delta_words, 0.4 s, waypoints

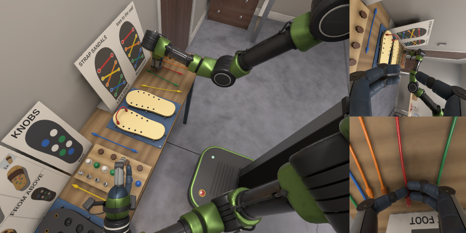R -65 755 747, -3 100 5, -41 3 -91, 0, tips 0 -8 131, 12 7 133, -12 10 131. L -131 536 147, -6 27 96, 6 -96 27, 27, tips 0 22 129, 12 -21 131, -12 -21 131. Base. Camera 1586, 3 87 49, 100 -3 0

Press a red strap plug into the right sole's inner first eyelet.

R right 1 up 31t500505497i500496497m500496498 L right 0 open 1t500500500i500500500m500500500 B500500500
